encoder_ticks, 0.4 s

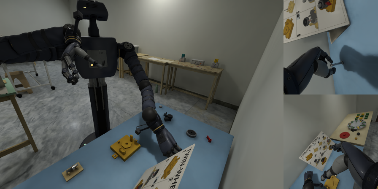R joints 96 40 -73 123 -132 93 -34, 562 -86 415, 56 58 -60, 65 -75 -11, 96, tips 15 -12 123, 21 106 124, 4 106 125, -13 107 122, -28 104 102. L joints 49 11 -42 53 -8 -52 -1, 765 223 52, 32 65 -69, -90 44 0, 8, tips 15 -29 125, 16 -61 125, 6 -43 75, -10 -40 66, -22 -39 59. Torso joints 738. Base. Camera 1045 -106 549, -81 40 -44, 42 91 5
3136,2501,1212,3445,546,3112,1666,96,15,-12,123,21,106,124,4,106,125,-13,107,122,-28,104,102,2608,2169,1565,2653,1952,1458,2035,8,15,-29,125,16,-61,125,6,-43,75,-10,-40,66,-22,-39,59,738,0,0,2048

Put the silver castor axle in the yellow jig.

3136,2501,1212,3445,546,3112,1666,96,15,-12,123,21,106,124,4,106,125,-13,107,122,-28,104,102,2606,2166,1564,2643,1947,1468,2040,0,15,-38,125,16,-53,126,6,-44,75,-10,-41,66,-21,-39,59,738,0,0,2048
